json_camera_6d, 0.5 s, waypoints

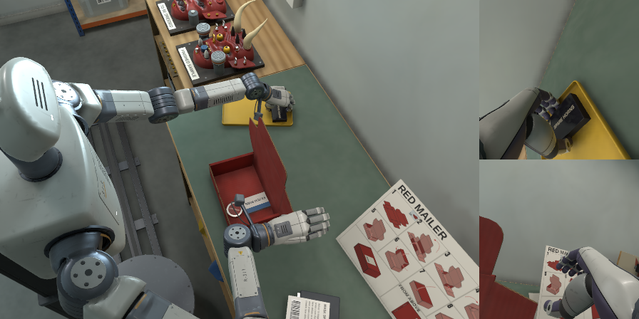R 190 154 1038, 63 -2 77, 73 -32 -60, 60, tips 15 9 125, 21 84 125, 4 85 125, -13 85 122, -27 87 109. L 149 -198 1500, 2 21 98, -100 3 1, 52, tips 15 -16 124, 21 -83 125, 4 -82 126, -13 -78 121, -28 -90 109. Camera 1181, 0 -54 -84
{"right": {"position": [0.190, 0.154, 1.038], "rotation": [-0.257, -0.947, 0.191, 0.731, -0.320, -0.603], "gripper": 0.060, "thumb": [0.015, 0.009, 0.125], "index": [0.021, 0.084, 0.125], "middle": [0.004, 0.085, 0.125], "ring": [-0.013, 0.085, 0.122], "little": [-0.027, 0.087, 0.109]}, "left": {"position": [0.149, -0.198, 1.500], "rotation": [0.032, 0.977, -0.210, -0.999, 0.034, 0.009], "gripper": 0.052, "thumb": [0.015, -0.016, 0.124], "index": [0.021, -0.083, 0.125], "middle": [0.004, -0.082, 0.126], "ring": [-0.013, -0.078, 0.121], "little": [-0.028, -0.090, 0.109]}}

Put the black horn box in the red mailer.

{"right": {"position": [0.190, 0.154, 1.038], "rotation": [-0.256, -0.947, 0.193, 0.732, -0.320, -0.601], "gripper": 0.060, "thumb": [0.015, 0.010, 0.124], "index": [0.021, 0.084, 0.125], "middle": [0.004, 0.085, 0.125], "ring": [-0.013, 0.085, 0.122], "little": [-0.028, 0.087, 0.109]}, "left": {"position": [0.143, -0.226, 1.453], "rotation": [0.032, 0.977, -0.211, -0.999, 0.034, 0.007], "gripper": 0.036, "thumb": [0.015, -0.027, 0.123], "index": [0.021, -0.078, 0.125], "middle": [0.005, -0.073, 0.125], "ring": [-0.013, -0.076, 0.121], "little": [-0.027, -0.090, 0.109]}}
